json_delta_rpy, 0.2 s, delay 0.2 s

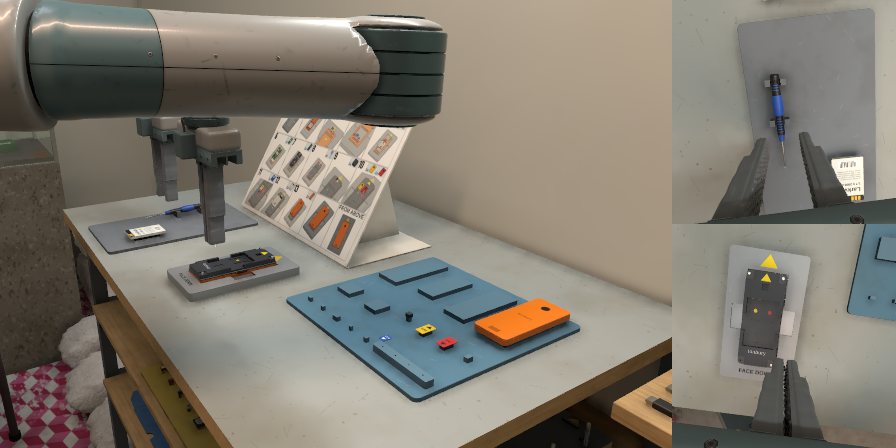R 450 -239 95, -1 -1 -100, -45 -89 1, 3. L 661 72 63, -1 0 -100, -41 -91 0, 36. Base. Camera -183 -811 402, 82 47 -33, 50 -87 0

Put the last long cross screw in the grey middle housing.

{"right": {"position": {"x": 1.8, "y": 10.1, "z": -18.2}, "grip": 0.00}, "left": {"position": {"x": 0.0, "y": 0.4, "z": -0.1}}}
